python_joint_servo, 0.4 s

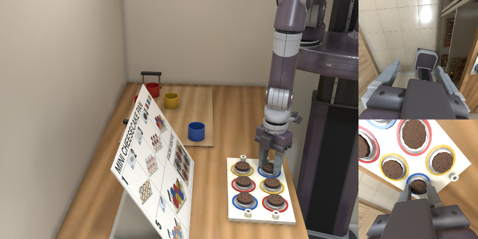R joints 5 47 32 98 -4 3 26, 387 -217 895, 0 0 -100, -45 -89 0, 41. L joints 4 28 11 107 0 33 -4, 441 213 1093, 0 0 -100, 0 -100 0, 94. Torso joints 862. Base. Camera 1437 -150 1594, -84 -28 -47, -32 95 0
right.servo_j([0.084, 0.829, 0.552, 1.715, -0.068, 0.046, 0.453])
right.gripper.move(0.041)
left.servo_j([0.062, 0.496, 0.193, 1.874, -0.001, 0.579, -0.061])
left.gripper.move(0.094)
torso.move(0.862)
base.move(0.000, 0.000, 0.000)

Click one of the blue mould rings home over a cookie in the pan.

right.servo_j([0.085, 0.830, 0.550, 1.714, -0.066, 0.047, 0.450])
right.gripper.move(0.053)
